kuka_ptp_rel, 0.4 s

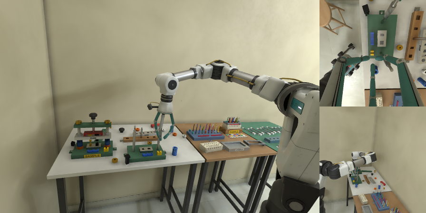R joints 106 29 -112 90 -79 75 -48, 546 -63 127, 2 -1 -100, 26 -97 1, 21, tips 0 -18 199, 14 8 199, -14 8 199. Torso joints 360. Base. Camera 231 610 515, 44 -85 -28, -87 -48 10

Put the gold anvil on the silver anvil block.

PTP_REL {A1 4.04, A2 7.17, A3 -1.31, A4 -1.38, A5 2.00, A6 3.19, A7 4.02}
GRIP(23.7)
SET_torso({t1 -1.0})
